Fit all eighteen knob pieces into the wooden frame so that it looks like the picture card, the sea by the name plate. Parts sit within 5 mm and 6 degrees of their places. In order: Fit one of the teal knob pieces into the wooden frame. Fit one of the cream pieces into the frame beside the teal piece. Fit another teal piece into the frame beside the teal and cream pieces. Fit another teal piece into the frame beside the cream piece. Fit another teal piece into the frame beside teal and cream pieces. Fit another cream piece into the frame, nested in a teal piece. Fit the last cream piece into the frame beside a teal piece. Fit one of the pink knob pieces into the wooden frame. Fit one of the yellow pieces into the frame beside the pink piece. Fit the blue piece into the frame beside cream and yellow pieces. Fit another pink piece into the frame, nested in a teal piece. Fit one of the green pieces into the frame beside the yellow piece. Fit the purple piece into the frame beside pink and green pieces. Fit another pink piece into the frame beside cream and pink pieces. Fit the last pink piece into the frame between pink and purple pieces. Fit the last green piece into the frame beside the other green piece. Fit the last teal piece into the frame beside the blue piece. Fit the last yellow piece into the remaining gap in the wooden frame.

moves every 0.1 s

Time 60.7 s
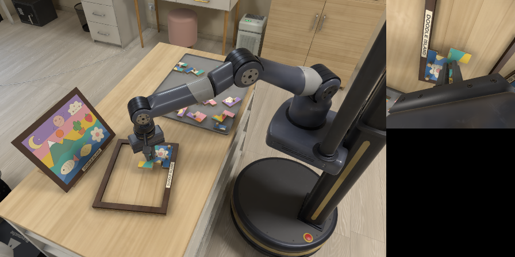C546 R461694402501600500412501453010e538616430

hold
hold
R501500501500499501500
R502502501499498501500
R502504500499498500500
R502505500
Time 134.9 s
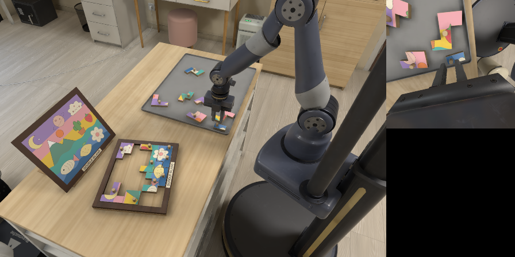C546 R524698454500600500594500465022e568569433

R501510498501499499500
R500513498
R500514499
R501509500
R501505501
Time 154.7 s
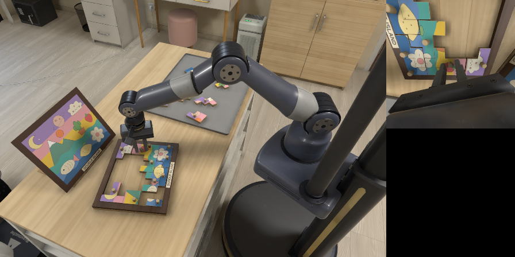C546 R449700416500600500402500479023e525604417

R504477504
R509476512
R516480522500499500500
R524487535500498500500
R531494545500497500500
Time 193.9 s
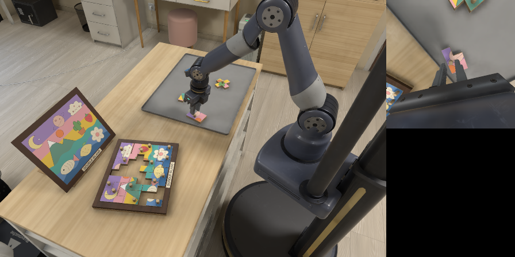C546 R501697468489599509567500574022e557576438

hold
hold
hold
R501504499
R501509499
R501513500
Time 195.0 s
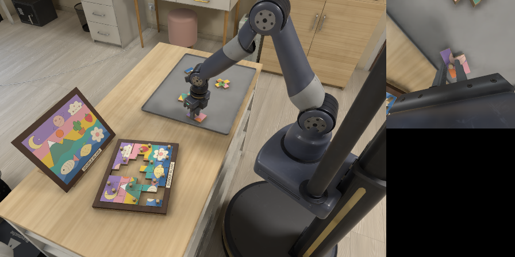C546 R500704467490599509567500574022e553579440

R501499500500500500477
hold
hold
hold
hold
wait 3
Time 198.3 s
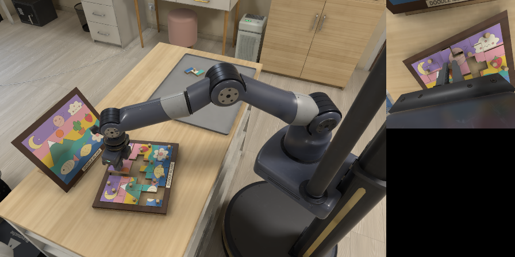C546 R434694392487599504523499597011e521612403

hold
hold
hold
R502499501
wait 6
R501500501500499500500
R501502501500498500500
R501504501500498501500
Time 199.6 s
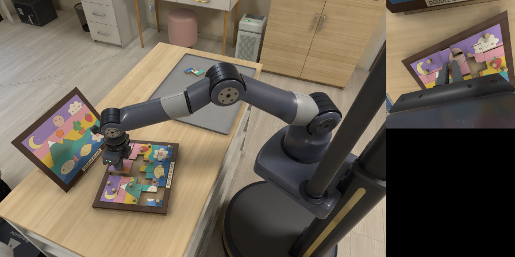C546 R434695392487599504522499598011e521612404

R501504500
R501504500
R501504500
R501504500
R501503500
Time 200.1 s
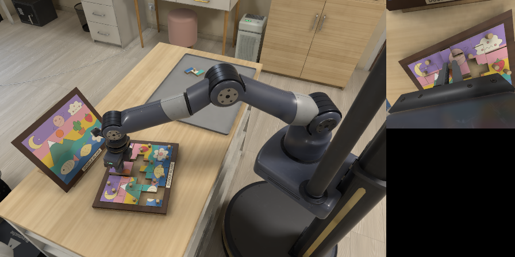C546 R434698392486599503521499598011e521613403

R502502500
R501502500
R501502500
R501503500
R501503500
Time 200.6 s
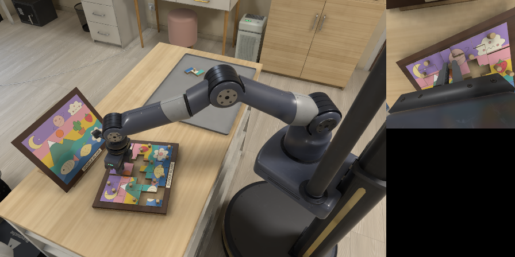C546 R434700392486599503521499598011e521614403

R500503500
R500503500
R501503500
R501501500
hold
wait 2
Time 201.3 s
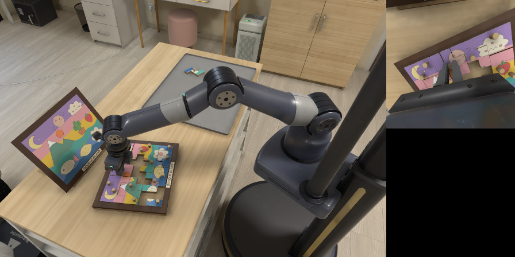C546 R433702392486599503521499598011e520615403

R501500500500500500512
hold
hold
hold
hold
hold
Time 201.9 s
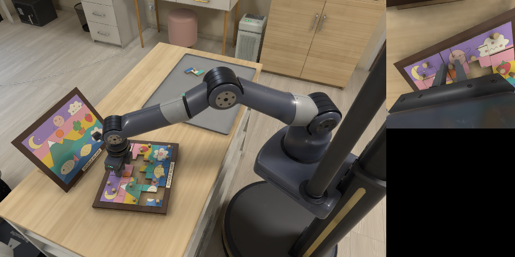C546 R433702392486599503521499598023e520615403

R501495500
R501490500
R502482501
R504477504
R508477513499502499500
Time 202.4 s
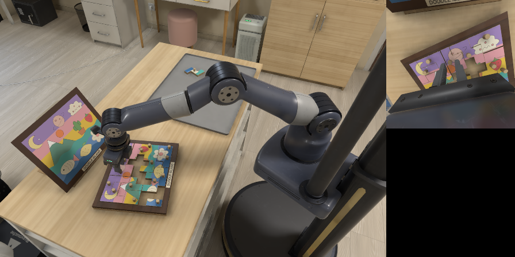C546 R434694393486599503521500598023e522611404

R514480523499505499500
R521487535500508499500
R528493546500510498500
R531497553499511498500
R532498554499512498500
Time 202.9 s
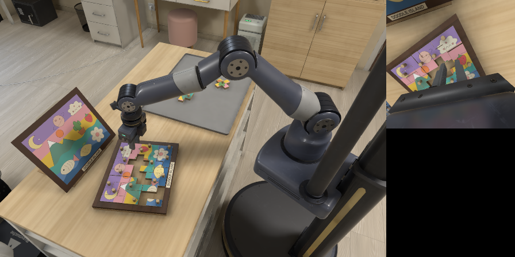C546 R447690417490599504538500593023e529598414

R534499556500512498500
R534499556500512498500
R534499556499512498500
R533499556499512498500
R533499556499512498500
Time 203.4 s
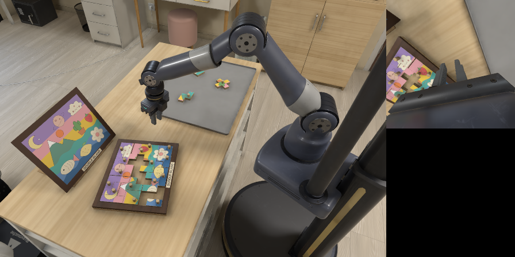C546 R462690445494600504556500583023e538589429

R533499555499512498500
R533499555499512498500
R533499555499512498500
R534500557499512499500
R533501555499512499500
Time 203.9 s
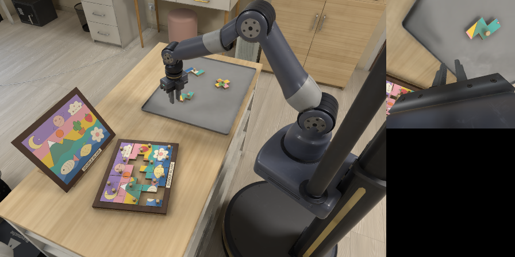C546 R481690480498600502575500566023e546586444

R532505553499511499500
R529510548499510499500
R523513538499509499500
R517514527500506499500
R510511516500503499500
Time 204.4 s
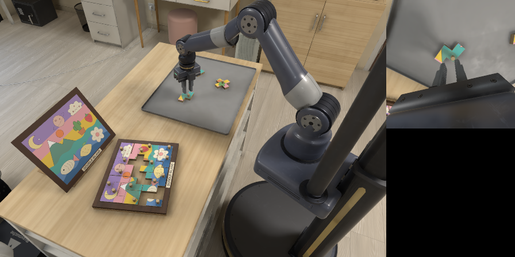C546 R493696501500600500585500553023e549591458

R504506507
R502503502
hold
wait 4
R501499499
R501499498
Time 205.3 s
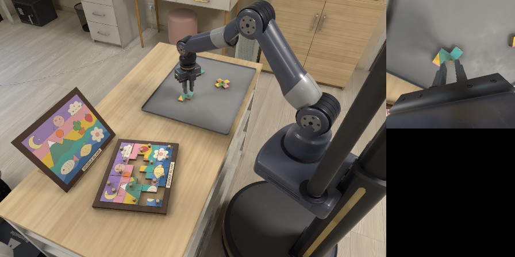C546 R493698502500600500585500553023e549592459

hold
hold
R501499500
R501500500
R501504500500501500500
R502508500
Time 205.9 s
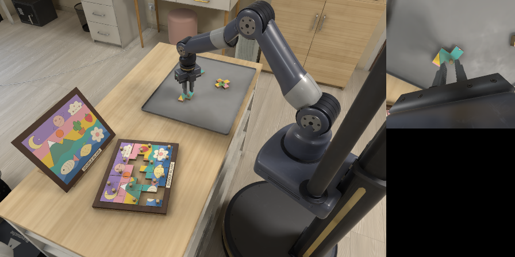C546 R493699502500600500585500552023e549592459

R502512499
R501513499
R501509500
R501503500
hold
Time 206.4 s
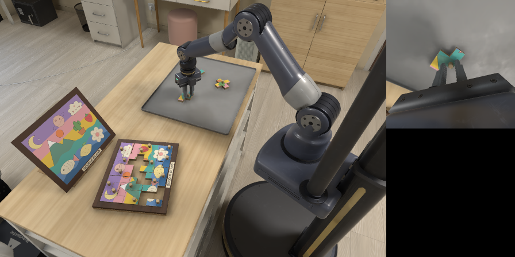C546 R493704502500600500585500552023e547595460

hold
R501499500500500501477
hold
hold
hold
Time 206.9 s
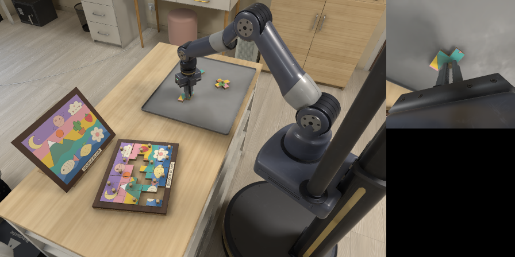C546 R493704502500600500585500552010e547595460

hold
hold
R501495499
R501489499
R500480498
R499474495500501500500
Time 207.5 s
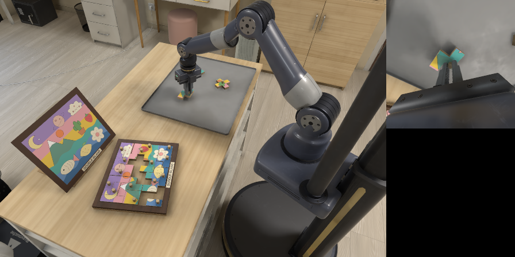C546 R493698501500600500585500552010e549592459

R496474486500504500500
R492477475500508499500
R487486462500512499500
R483494451500515500500
R480498444500517500500
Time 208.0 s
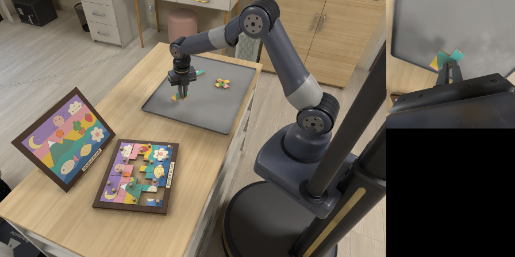C546 R487690482500600501594500533010e549586449

R478498439500518500500
R478499439500518500500
R478499439499519501500
R478499439499519501500
R479499438499519500500
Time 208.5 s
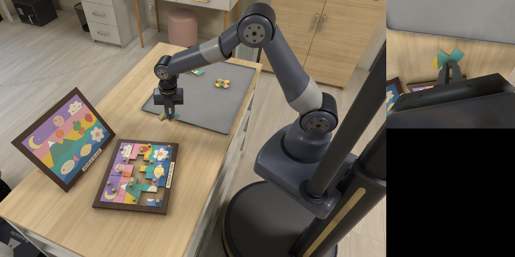C546 R475690448500600500600500499010e544584433

R479499439500519500500
R478499440500519500500
R478500440499519500500
R478500439499519501500
R479500440500519501500
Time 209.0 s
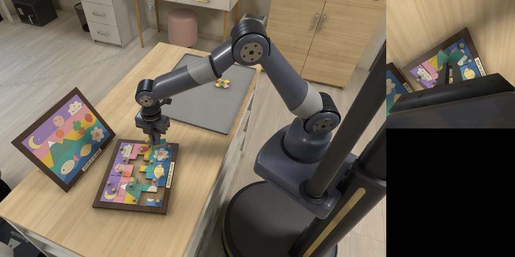C546 R463690414500600500593500463010e537588417

R479500440500518500500
R479503443499517500500
R481505447499516501500
R486507458500513501500
R490508471500510500500
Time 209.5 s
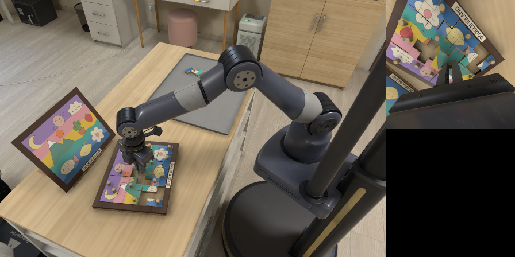C546 R454693386500600501579501438010e530598402

R494507484499506500500
R498504493
hold
hold
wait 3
R501499502
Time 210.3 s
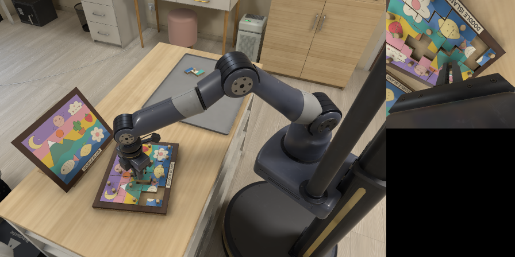C546 R452695383500600500576500435010e528602400

hold
hold
hold
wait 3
R501500500500501501500
R501502500
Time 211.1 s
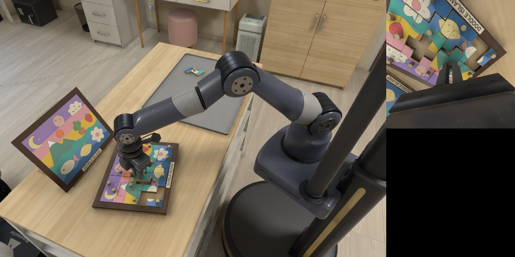C546 R452695383499600500576500435010e528601400

R501504500501501500500
R501505501
R501504500
R502504501
R502504500
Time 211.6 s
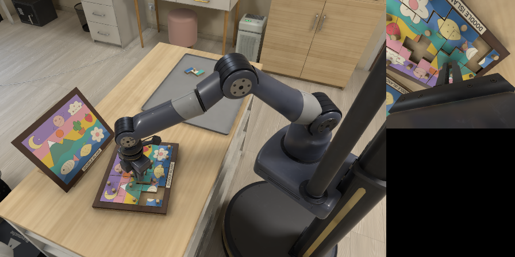C546 R453698383500600501575501434010e527603400

R501504500
R500503500
R500502501
R501502501
R501502500
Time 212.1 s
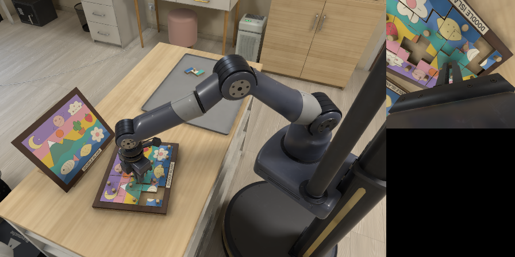C546 R452700383500600501575501434010e527604400

R501503500
R501504500
R501503500
R501503500
hold
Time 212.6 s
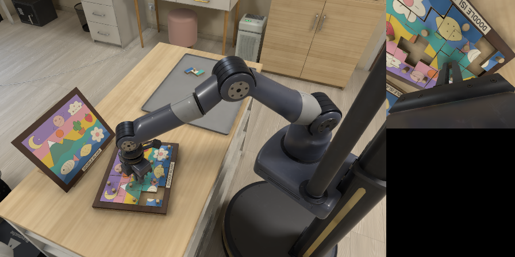C546 R452702383500600501575501434010e526605400

hold
R501500500500500500513
hold
hold
hold
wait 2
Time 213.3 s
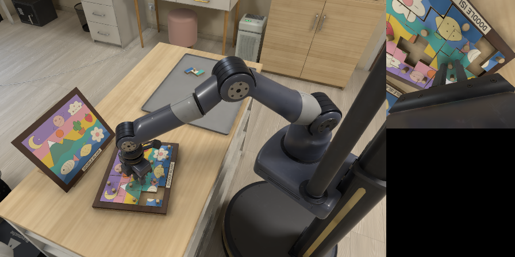C546 R452702383500600501575501434023e526605400

R501495500
R501490501
R502483502
R502477505
R505476513500498500500
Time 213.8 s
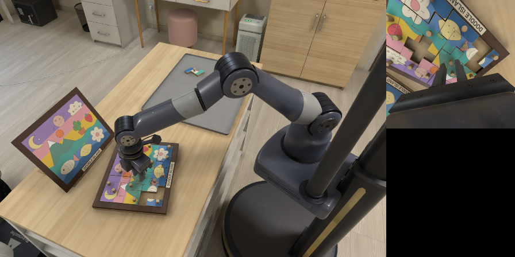C546 R453695384499600501575501434023e528601400

R509481524500496500500
R513487538501495500500
R516493549501494499500
R518498556501492499500
R519499560501492499500
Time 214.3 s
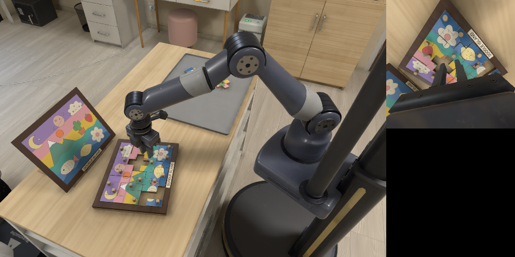C546 R459690406500600502582501443023e534592411

R519499560501492499500
R520499561502491499500
R520499561502491499500
R520499561501492499500
R520499560501492499500
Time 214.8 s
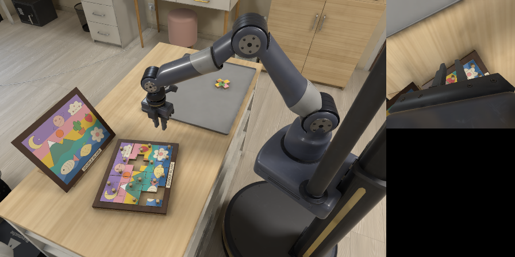C546 R468690440502600504590500457023e539587427

R519499560502492499500
R520499561502492500500
R520499561502492500500
R520499560502492499500
R520500561502491499500
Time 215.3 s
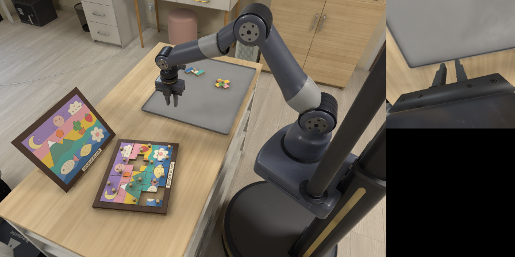C546 R478690473502600507596500471023e543587442

R519499561502491500500
R519499561502492500500
R520499560502492500500
R520499560502492500500
R520499561502492500500
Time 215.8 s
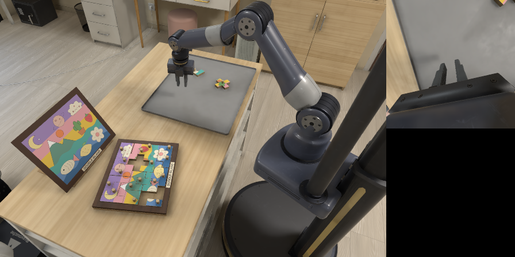C546 R487690508501600510599500487023e547592458

R519500559502492500500
R519500559502492500500
R519501560502492500500
R518505557502492500500
R517509553502493500500
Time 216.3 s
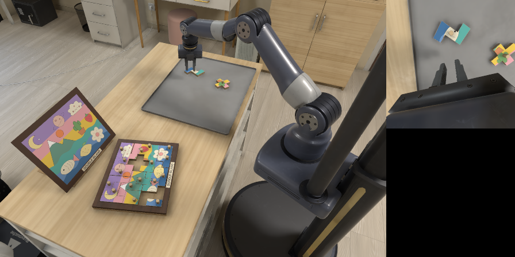C546 R496691541500599512600500503023e551605474

R514513541502494500500
R511514529501496500500
R506510517501498501500
R502506507
R501502501
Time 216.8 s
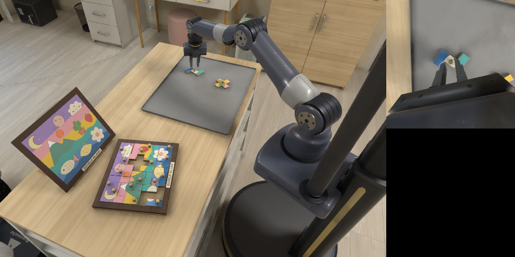C546 R501697555498599514600500510023e552617483

hold
hold
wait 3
R500499499
R500499498
hold
